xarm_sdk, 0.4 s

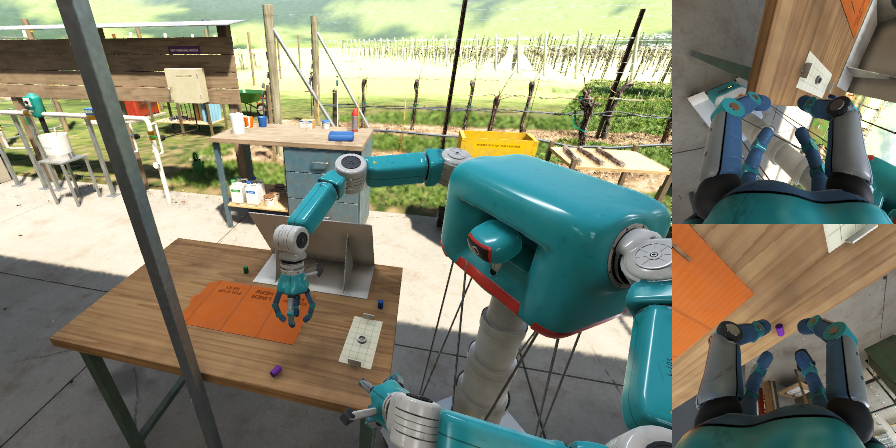R 593 -140 128, 10 29 -95, 38 87 30, 43, tips 0 -28 124, 29 0 123, 0 28 123, -28 0 123. L 476 127 106, -11 -69 -71, 62 -61 50, 43, tips 0 29 123, 28 0 123, 0 -28 123, -28 0 123. Base. Camera 713 516 762, -30 -83 -48, -94 35 -1
right.set_servo_cartesian([592.6, -140.5, 128.0, 162.4, -1.4, 156.7])
right.set_gripper_position(290)
right.move_thumb(0.0, -28.0, 123.6)
right.move_index(28.6, 0.0, 123.4)
right.move_middle(0.0, 28.4, 123.4)
right.move_ring(-28.3, 0.0, 123.3)
left.set_servo_cartesian([476.1, 126.9, 106.2, 145.2, 29.7, 26.3])
left.set_gripper_position(292)
left.move_thumb(0.0, 28.7, 122.9)
left.move_index(28.1, 0.0, 123.2)
left.move_middle(0.0, -28.1, 123.2)
left.move_ring(-28.1, 0.0, 123.2)
base.move(0.0, 0.0, 0.0)

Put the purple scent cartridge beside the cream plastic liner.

right.set_servo_cartesian([627.4, -117.9, 89.5, 156.2, -12.4, 111.5])
right.set_gripper_position(289)
right.move_thumb(0.0, -28.1, 123.5)
right.move_index(28.8, 0.0, 123.3)
right.move_middle(0.0, 28.8, 123.5)
right.move_ring(-28.7, 0.0, 123.4)
left.set_servo_cartesian([477.8, 131.7, 104.6, 142.8, 31.3, 25.0])
left.set_gripper_position(296)
left.move_thumb(0.0, 28.9, 123.0)
left.move_index(28.4, 0.0, 123.3)
left.move_middle(0.0, -28.4, 123.3)
left.move_ring(-28.4, 0.0, 123.3)
